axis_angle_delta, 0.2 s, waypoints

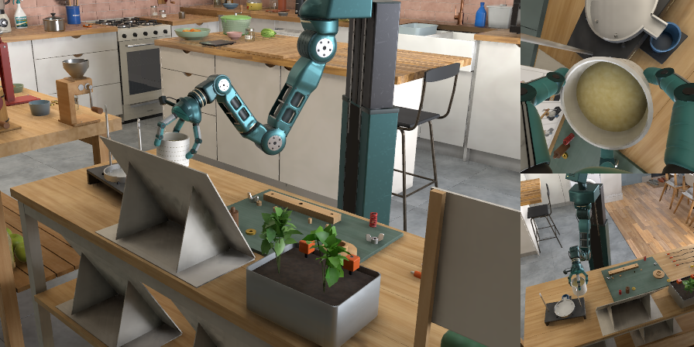R 576 99 153, 44 14 -89, -78 -42 -46, 100, tips 0 -59 152, 52 30 153, -48 28 153. Base. Camera 778 1880 713, -24 -91 -34, -97 26 0

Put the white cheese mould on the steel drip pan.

position: 4.4 -3.3 0.3; rotation: -0.01 -0.10 -1.00 5.0; gripper: 8.5; thumb: 0.0 2.7 -0.2; index: -4.4 -2.0 -1.1; middle: 4.2 -1.7 -1.2
base: 0.0 0.0 0.0
